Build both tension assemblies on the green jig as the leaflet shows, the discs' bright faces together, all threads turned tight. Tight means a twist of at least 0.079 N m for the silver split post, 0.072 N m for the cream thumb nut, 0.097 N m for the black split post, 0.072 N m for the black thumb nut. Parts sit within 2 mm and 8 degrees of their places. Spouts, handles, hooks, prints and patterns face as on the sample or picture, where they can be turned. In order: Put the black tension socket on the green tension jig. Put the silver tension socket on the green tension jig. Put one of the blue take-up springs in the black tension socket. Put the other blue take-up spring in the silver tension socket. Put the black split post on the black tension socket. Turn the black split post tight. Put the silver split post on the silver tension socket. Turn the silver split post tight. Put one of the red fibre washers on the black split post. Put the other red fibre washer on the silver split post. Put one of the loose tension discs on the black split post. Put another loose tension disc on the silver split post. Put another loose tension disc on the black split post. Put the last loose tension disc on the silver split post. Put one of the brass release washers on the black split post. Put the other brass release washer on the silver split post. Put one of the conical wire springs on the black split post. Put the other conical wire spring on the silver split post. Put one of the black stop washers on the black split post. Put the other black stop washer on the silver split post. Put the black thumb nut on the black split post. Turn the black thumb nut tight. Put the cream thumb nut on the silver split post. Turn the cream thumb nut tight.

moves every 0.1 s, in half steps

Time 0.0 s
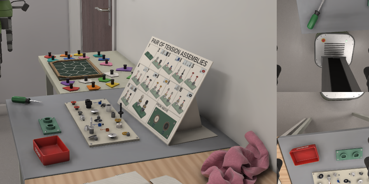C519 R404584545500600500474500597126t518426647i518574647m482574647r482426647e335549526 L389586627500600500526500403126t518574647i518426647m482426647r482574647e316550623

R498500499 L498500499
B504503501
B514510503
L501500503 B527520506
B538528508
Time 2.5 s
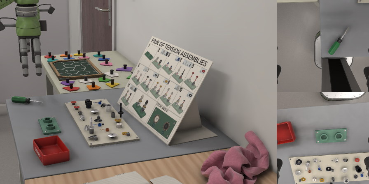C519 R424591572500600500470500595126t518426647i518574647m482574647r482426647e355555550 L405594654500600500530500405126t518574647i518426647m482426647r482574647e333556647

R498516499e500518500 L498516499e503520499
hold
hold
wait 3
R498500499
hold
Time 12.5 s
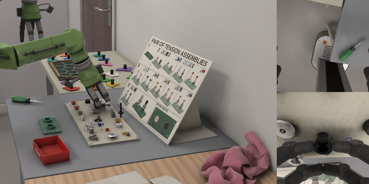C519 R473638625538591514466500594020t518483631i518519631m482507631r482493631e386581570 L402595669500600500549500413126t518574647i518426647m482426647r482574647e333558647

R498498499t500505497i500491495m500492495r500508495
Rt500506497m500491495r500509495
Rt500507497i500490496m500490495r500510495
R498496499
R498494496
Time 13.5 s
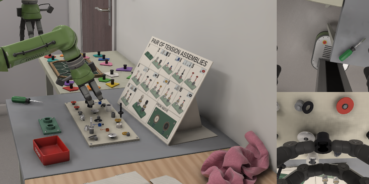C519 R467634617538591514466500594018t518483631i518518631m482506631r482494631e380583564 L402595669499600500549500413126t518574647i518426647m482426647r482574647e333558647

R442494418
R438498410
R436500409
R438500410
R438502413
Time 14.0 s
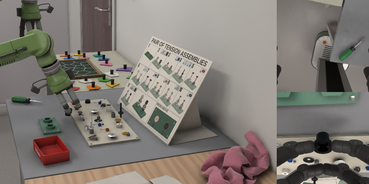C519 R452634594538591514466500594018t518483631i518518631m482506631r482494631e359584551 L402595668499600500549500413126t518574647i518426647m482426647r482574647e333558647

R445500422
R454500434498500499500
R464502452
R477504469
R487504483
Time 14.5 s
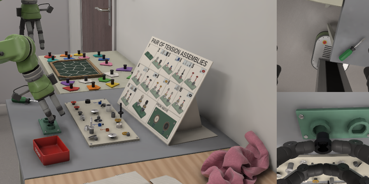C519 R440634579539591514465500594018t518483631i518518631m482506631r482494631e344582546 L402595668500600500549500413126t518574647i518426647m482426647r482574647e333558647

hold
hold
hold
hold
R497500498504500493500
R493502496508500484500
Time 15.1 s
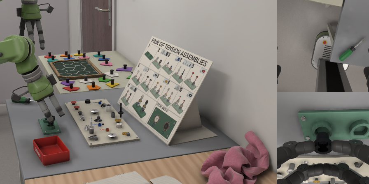C519 R440634578539591514466500594018t518483631i518518631m482506631r482494631e342582546 L402595668500600500549500413126t518574647i518426647m482426647r482574647e333558647

R491502495508500484500
R493500496506500487500
R497502498504500493500
R500504500502500497500
R500506500
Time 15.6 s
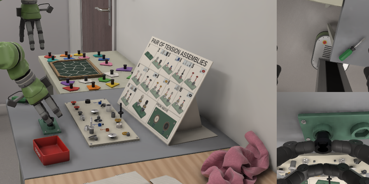C519 R439635578548586519466499594018t518483631i518518631m482506631r482494631e335581545 L402595668500600500549500413126t518574647i518426647m482426647r482574647e333558647

R499506502
R499506502
R498506499
R498506499
R498506499
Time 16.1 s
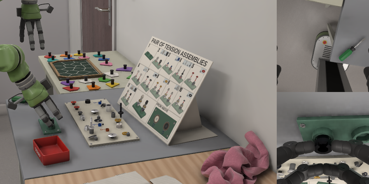C519 R439637578548586519465499594018t518483631i518518631m482506631r482494631e335581545 L402595668500600500549500413126t518574647i518426647m482426647r482574647e333558647

hold
hold
hold
Rt500503498i500495497m500495497r500505497
Rt500499500i500499500m500499500r500501500
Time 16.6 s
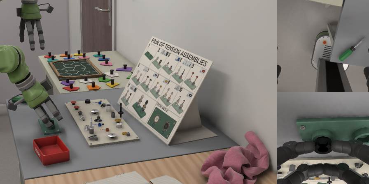C519 R439638578548586519465499594018t518483631i518518631m482506631r482494631e335581545 L402595668500600500549500413126t518574647i518426647m482426647r482574647e333558647

Ri500501500m500501500r500499500
Rt500498500i500502500m500502500r500498500
R500500500t500498500i500502500
Rt500497500i500503500m500503500r500497500
Rt500493500i500508500m500512500r500488500
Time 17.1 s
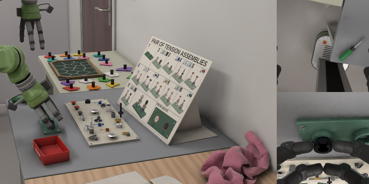C519 R439638578548586519465499594024t518480631i518521631m482508631r482492631e335581545 L402595668500600500549500413126t518574647i518426647m482426647r482574647e333558647

Rt500493500i500508499m500516499r500484499
Rt500497500i500505499
Ri500501500
Ri500497500
hold
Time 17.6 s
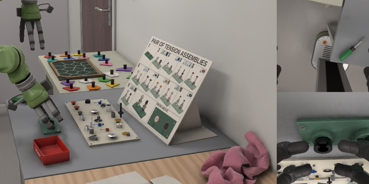C519 R439638578548586519465499594036t518475631i518527631m482524630r482476630e335581545 L402595668500600500549500413126t518574647i518426647m482426647r482574647e333558647

R498496499t500501500
R498490499
R500484500
R504480505500502500500
R512482512500506500500
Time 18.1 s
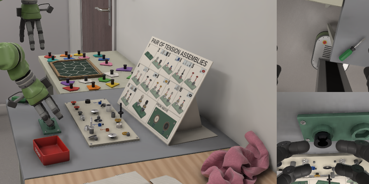C519 R440635578548586519466499594032t518476631i518524631m482524630r482476630e336581545 L402595668500600500549500413126t518574647i518426647m482426647r482574647e333558647

R522490518501510503500
R536496529501514506500
R548498541500520507500
R559498550499524509500
R564500556499526509500
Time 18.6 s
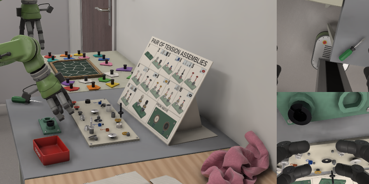C519 R448634585547587513478498598032t518476631i518524631m482524630r482476630e351584547 L402595668500600500549500413126t518574647i518426647m482426647r482574647e333558647

R568498558500528507500
R569498559499530506500
R569496559499530506500
R567496560499530506500
R566498557500530504500
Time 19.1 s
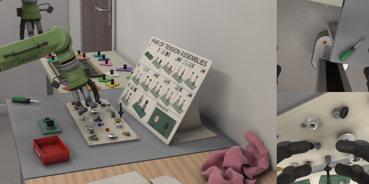C519 R468634602542591498507498600032t518476631i518524631m482524630r482476630e377584562 L402595669500600500549500413126t518574647i518426647m482426647r482574647e333558647

R563498555498528503500
R557496549499526502500
R546496540500520500500
R533498527500514500500
R519498519500510500500
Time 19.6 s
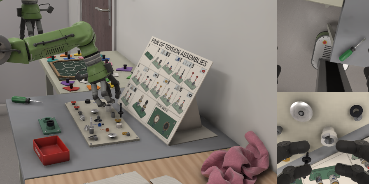C519 R482634613539591488528500596032t518476631i518524631m482524630r482476630e395577576 L402595669499600500549500413126t518574647i518426647m482426647r482574647e333558647

R509498508
R503498502
hold
hold
hold
R498502499500502500500
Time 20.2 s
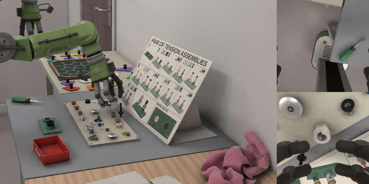C519 R484634614539591488530500595032t518476631i518524631m482524630r482476630e397576577 L402595669500600500549500413126t518574647i518426647m482426647r482574647e333558647

R498504499
R498510499
R498514496
R498516496
R498514499
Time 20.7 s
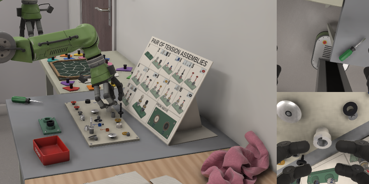C519 R484637614539591487531500595032t518476631i518524631m482524630r482476630e397576577 L402595669500600500549500413126t518574647i518426647m482426647r482574647e333558647

R498512499
R500506500
R498502499
hold
hold
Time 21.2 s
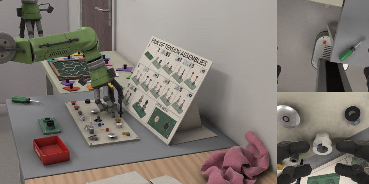C519 R484639614539591487531500595032t518476631i518524631m482524630r482476630e397577577 L402595669500600500549500413126t518574647i518426647m482426647r482574647e333558647

hold
Rt500505500i500495500m500495500r500505500
hold
R500496500i500495500m500495500r500505500
Rt500502500i500495500m500495500r500505500
R498498499t500502499i500495500m500495500r500505500
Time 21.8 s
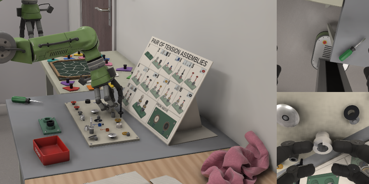C519 R484639614539591487531500595023t518480631i518520631m482519630r482481630e397576577 L402595669500600500549500413126t518574647i518426647m482426647r482574647e333558647

Rt500498499i500500499m500495500r500505500
Ri500501499m500495500r500505500
Rm500495500r500505500
Rt500499500m500495500r500505500
Rm500495500r500505500
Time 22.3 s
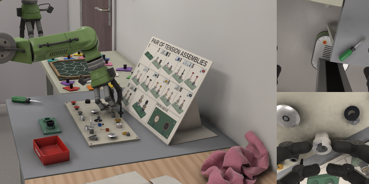C519 R484639614539591487531500595025t518479630i518519630m482511631r482489631e397577577 L402595669500600500549500413126t518574647i518426647m482426647r482574647e333558647

Rm500495500r500505500
Rm500495500r500505500
Rt500504500i500499500m500499500r500501500
Rt500507499i500495499m500496498r500504498
Rt500507500i500496500m500497499r500503499
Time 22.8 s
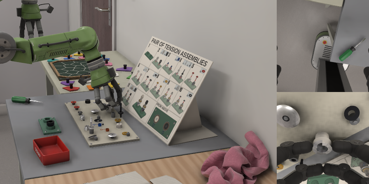C519 R484639614539591487531500595021t518481631i518519630m482507631r482493631e397577577 L402595669500600500549500413126t518574647i518426647m482426647r482574647e333558647

Rt500502500i500499500m500498499r500502499
Rt500503499i500496498m500496498r500504498
Rt500505497i500492496m500493496r500507496
Rt500506497i500491496m500492495r500508495
Rt500507497i500490496m500491495r500509495
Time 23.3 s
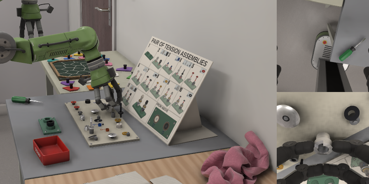C519 R484639614539591487531500595019t518483631i518518630m482506630r482494630e397577577 L402595669500600500549500413126t518574647i518426647m482426647r482574647e333558647

R498496499m500491495r500509495
R498492499
R495486497
R488480493
R473480486500498500500
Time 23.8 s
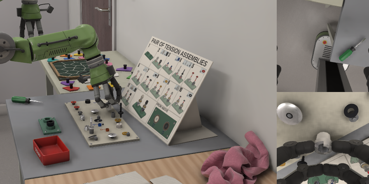C519 R483636614539591487531500595018t518484631i518518630m482506630r482494630e396577577 L402595669499600500549500413126t518574647i518426647m482426647r482574647e333558647

R454484476500496500500
R433492464500494500500
R416496453500494500500
R405498449500492500500
R397500446500492500500
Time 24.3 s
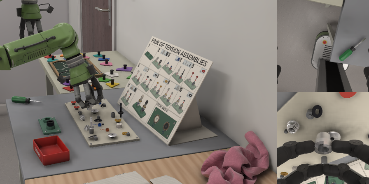C519 R468634606539591489527500596018t518484631i518518630m482506630r482494630e379583565 L402595669499600500549500413126t518574647i518426647m482426647r482574647e333557647

R397502446499492502500
R400502446499490502500
R408500451500492500500
R422500459498494499500
R442502469497496501500
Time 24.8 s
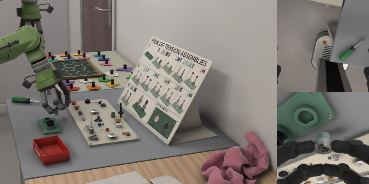C519 R441634592541591493519499598018t518484631i518518630m482506630r482494630e356585548 L402595668499600500549500413126t518574647i518426647m482426647r482574647e333558647

R461504479499496502500
R478504489
hold
R498500499
hold
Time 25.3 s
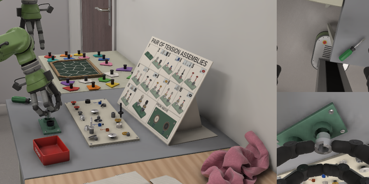C519 R436635589540591493517500599018t518484631i518518630m482506630r482494630e352584544 L402595669499600500549500413126t518574647i518426647m482426647r482574647e333558647

hold
R497500501498496496500
R494502501494492491500
R494504501495490490500
R496502500495494492500
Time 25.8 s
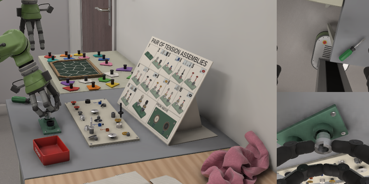C519 R435635589545589493512502599018t518484631i518518630m482506630r482494630e351584542 L402595669500600500549500413126t518574647i518426647m482426647r482574647e333558647

R497504498498496496500
R498504499
R498504499
R500504500
R498506499
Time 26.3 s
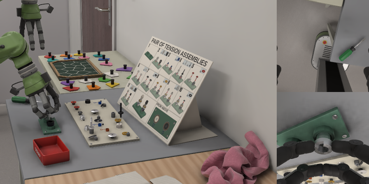C519 R435637589546588492511503599018t518484631i518518630m482506630r482494630e350584541 L402595669500600500549500413126t518574647i518426647m482426647r482574647e333558647

R498508499
R498508499
R500506500
hold
R498500499
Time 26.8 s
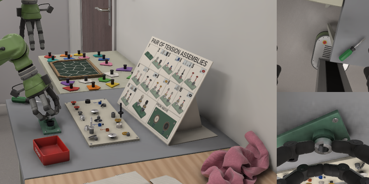C519 R435638589546588492511503599018t518484631i518518630m482506630r482494630e350584541 L402595669500600500549500413126t518574647i518426647m482426647r482574647e333558647

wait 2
Rt500505497i500493497m500493496r500507496
Rt500502499i500497499m500497499r500503499
Rt500499500i500501500m500501500r500499500
Rt500499500i500501500
Rt500498500i500502500m500502500r500498500
Rt500497500i500502500m500502500r500498500
Rt500494501i500505500m500507500r500493500
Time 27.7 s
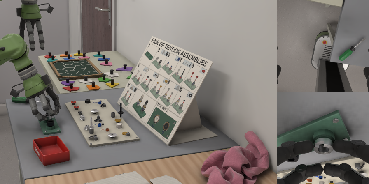C519 R435638589546588492511503599025t518480631i518521631m482508631r482492631e350584541 L402595669500600500549500413126t518574647i518426647m482426647r482574647e333558647

Rt500493500i500508500m500515500r500485500
Rt500497499i500506500
Rt500500499i500502500
Ri500498500
Rt500501500i500496500
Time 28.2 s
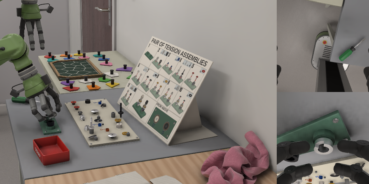C519 R435638589546588492511503599034t518476631i518527631m482523631r482478631e350584541 L402595669500600500549500413126t518574647i518426647m482426647r482574647e333558647

Ri500496500
R500494500
R500486500
R500480500
R504478500499498502500
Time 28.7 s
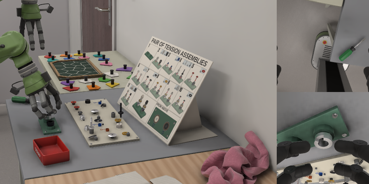C519 R435635589546589492511503599030t518477631i518523631m482523631r482477631e350584541 L402595669500600500549500413126t518574647i518426647m482426647r482574647e333558647

R515484498498492503500
R531492495499484506500
R547498496498476511500
R561498495497470512500
R572498493496464514500
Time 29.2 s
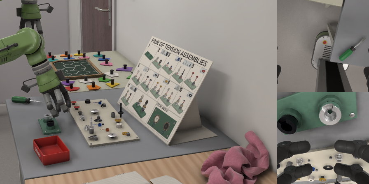C519 R446634588539592499491505599030t518477631i518523631m482523631r482477631e355584548 L402595669500600500549500413126t518574647i518426647m482426647r482574647e333558647

R578498491495460516500
R582498492496458514500
R582498492499458513500
R579496490500458512500
R575498492501460510500
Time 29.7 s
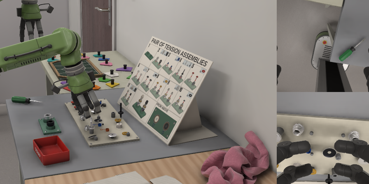C519 R466634587527596508458504590030t518477631i518523631m482523631r482477631e376583557 L402595669500600500549500413126t518574647i518426647m482426647r482574647e333558647

R562506494502466508500
R548514494501472506500
R534516495501480503500
R518512497502488501500
R507506500
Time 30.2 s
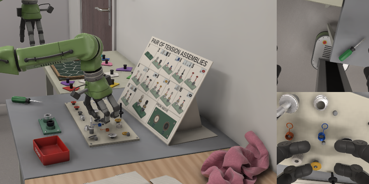C519 R478638586518597515438499578030t518477631i518523631m482523631r482477631e391580559 L402595668500600500549500413126t518574647i518426647m482426647r482574647e333558647

hold
hold
R498498499
Rt500502500i500497500m500497500r500503500
R498500499t500505500i500495500m500495500r500505500
R498502499500498500500i500495500m500495500r500505500
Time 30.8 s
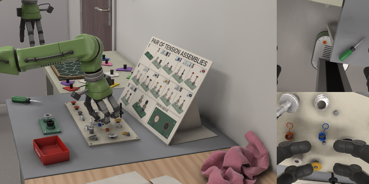C519 R478638586519597515438500578025t518479631i518520631m482521631r482479631e391580559 L402595669499600500549500413126t518574647i518426647m482426647r482574647e333558647

R498504499t500504500i500495500m500495500r500505500
R498506499t500503500i500496500m500495500r500505500
R496508500i500497500
R497510501t500503500
R498508499t500501499i500496498m500496498r500504498
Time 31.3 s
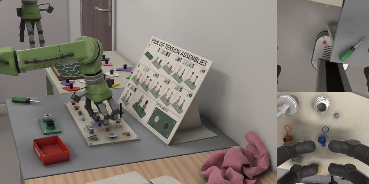C519 R478640586519597515437500578015t518484631i518515631m482515631r482485631e391580559 L402595668500600500549500413126t518574647i518426647m482426647r482574647e333558647

R498504499t500501500i500499500m500500499r500500499
Rt500501500m500501500r500499500
Ri500501501
Rm500501501r500499501
hold
Rt500503500i500497500m500497500r500503500
Rt500505500i500495500m500495500r500505500
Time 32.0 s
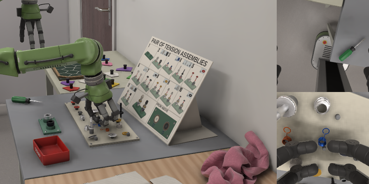C519 R478641586519597515437500578011t518486631i518513631m482514631r482486631e391580559 L402595669499600500549500413126t518574647i518426647m482426647r482574647e333558647

Rt500505500i500495500m500495500r500505500
Rt500504500i500495500m500495500r500505500
Rt500499500i500500499m500495500r500505500
Rm500495500r500505500
Rt500502498i500496498m500499499r500501499
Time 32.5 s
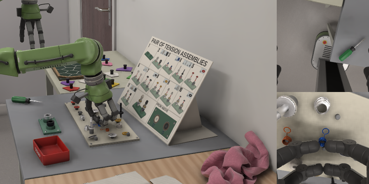C519 R478641586519597515437500578005t518489631i518510631m482507631r482493631e391580559 L402595669500600500549500413126t518574647i518426647m482426647r482574647e333558647

Rt500503498i500495498m500498498r500502498
hold
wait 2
R498496499
R498492499i500495498
R497484501e500492500
